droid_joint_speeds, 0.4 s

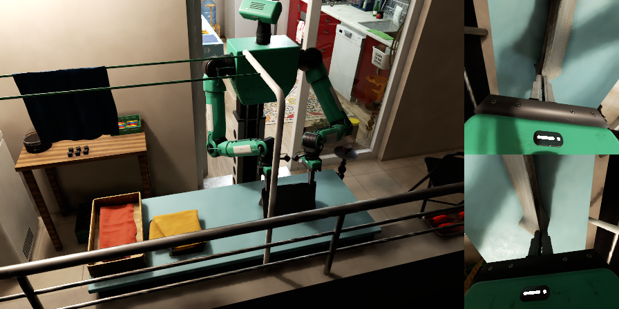R joints 15 4 -26 108 4 -109 -63, 533 -108 952, 22 -1 -97, 97 0 22, 3. L joints 31 23 -49 107 29 -101 -38, 537 108 951, 22 1 -98, -98 1 -22, 4. Torso joints 809. Base. Camera 1685 -582 2013, -79 21 -58, 25 97 1

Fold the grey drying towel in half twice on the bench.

[0.00, 0.00, 0.01, 0.03, 0.01, 0.00, 0.00, 0.95, 0.01, 0.01, 0.00, 0.03, -0.01, -0.01, 0.01, 0.95, 0.000, 0.000, 0.000, 0.000]
